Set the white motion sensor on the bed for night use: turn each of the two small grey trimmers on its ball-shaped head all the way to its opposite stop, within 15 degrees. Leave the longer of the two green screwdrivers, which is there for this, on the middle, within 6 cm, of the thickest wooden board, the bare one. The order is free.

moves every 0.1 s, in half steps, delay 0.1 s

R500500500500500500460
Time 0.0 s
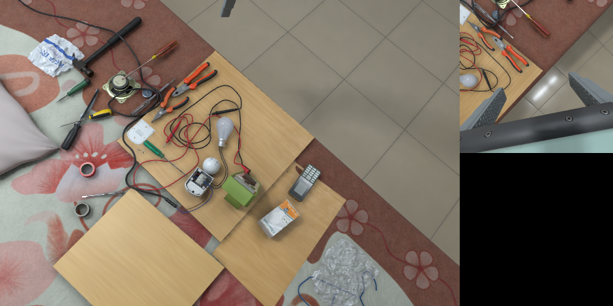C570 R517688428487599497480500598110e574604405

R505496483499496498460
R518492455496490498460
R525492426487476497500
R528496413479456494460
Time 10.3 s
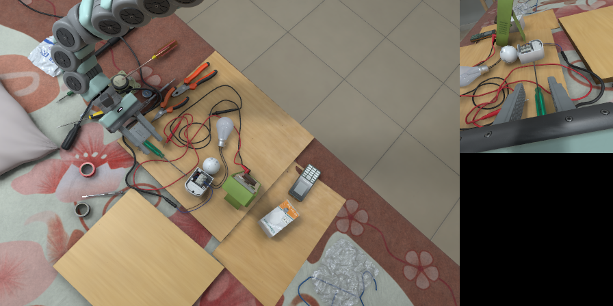C570 R475741338568550446438500422041e456659387

R499502501500500500500
hold
hold
hold
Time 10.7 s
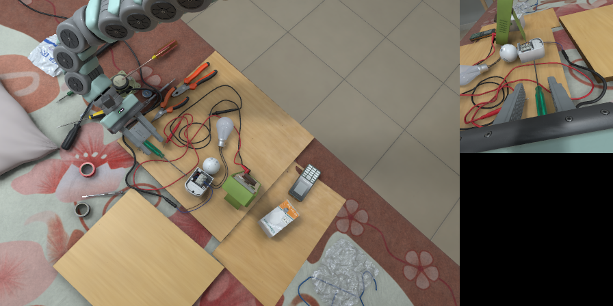C570 R475741338568550446438500422041e459662387

R497500500
R500504500
R503516500e504520496
R500530500e500532497
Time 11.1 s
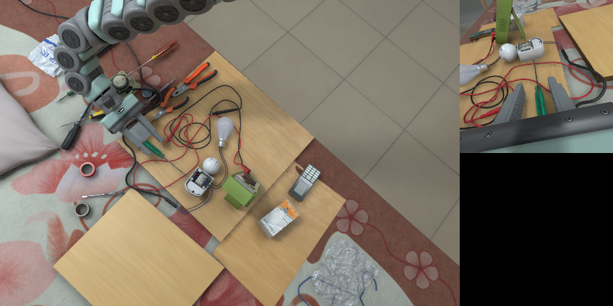C570 R475742338568550446438500422041e460664387

R499542499e499542499
R500542500e497540500
R500530500e497528500
hold
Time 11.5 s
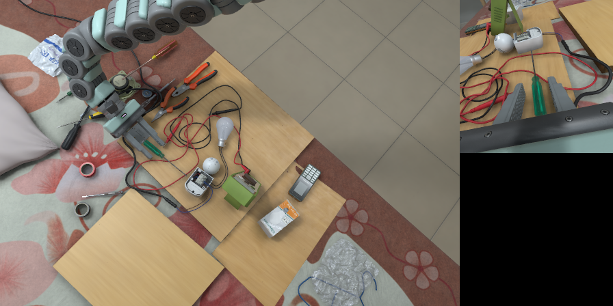C570 R475750338568550446437500422041e460671386

hold
hold
hold
hold
R500502500500500500460
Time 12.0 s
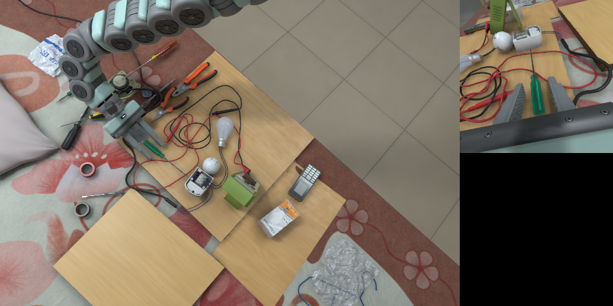C570 R475750338568550446438500422041e460673386

hold
hold
hold
hold
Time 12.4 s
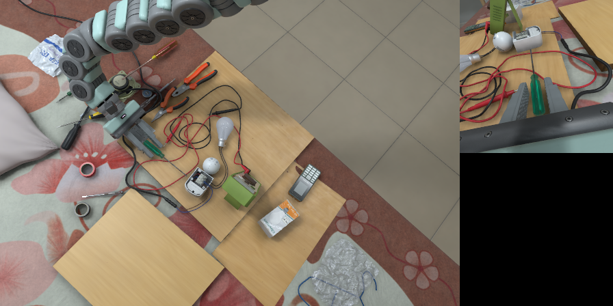C570 R475750338568550446437500422025e460673387

hold
hold
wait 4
R500498500e500492500
R500490500e499486499
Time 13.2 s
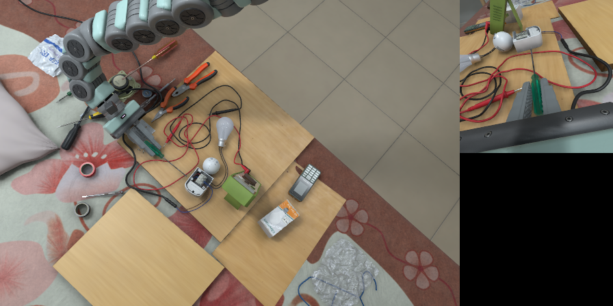C570 R475750338568550446437500422017e460673387

R500478500e501478499
R500468500e501470499
R501462501e494456500
R501456501e474430498
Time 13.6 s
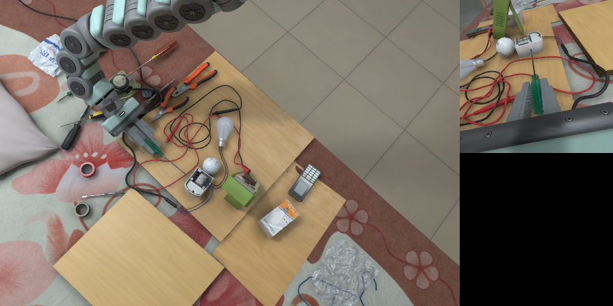C570 R475746338568550446438500422017e460669386

R500448500e463414495
R497452500e479432496
R500458500e494452497
R503466500e506468500
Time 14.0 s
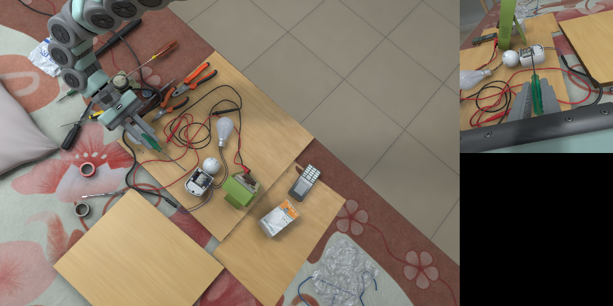C570 R474735338568550446437500422017e454654386

R501466499e507470501
R500462500e503464500
R500462500e503462500
R500462500e500462500
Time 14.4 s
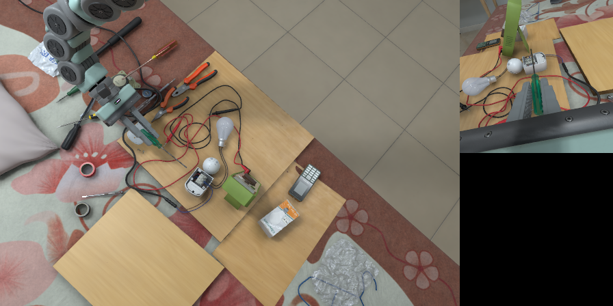C570 R475728338568550446437500422017e455646386

R500462500e500462500
R500460500e500460500
R500460500e500460500
R500462500e503462500
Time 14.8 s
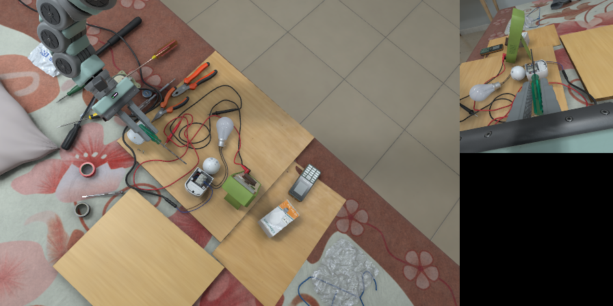C570 R475719338568550446437500422017e454638386

R500466500e507468501
R500464500e504466501
R500462500e501462501
R500460500e497458500
